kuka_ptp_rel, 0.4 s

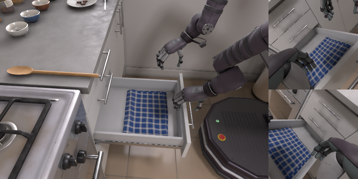R joints -20 52 -11 117 8 -25 -20, 582 -83 685, 7 3 -100, 94 35 7, 78, tips 15 -4 140, 21 88 141, 4 89 141, -13 89 136, -28 91 121. L joints 17 52 18 124 27 -37 -58, 509 144 638, 3 0 -100, -97 23 -3, 61, tips 15 -4 140, 21 -80 141, 4 -80 141, -12 -80 136, -27 -83 121. Torso joints 454. Camera 705 711 1334, 6 -68 -73, -100 -8 0

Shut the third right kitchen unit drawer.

R: PTP_REL {A1 4.19, A2 -4.57, A3 0.56, A4 2.41, A5 -4.45, A6 1.52, A7 -0.04}
R: GRIP(78.6)
L: PTP_REL {A1 -0.41, A2 0.28, A3 1.45, A4 4.76, A5 0.45, A6 -3.88, A7 0.46}
SET_torso({t1 -1.0})
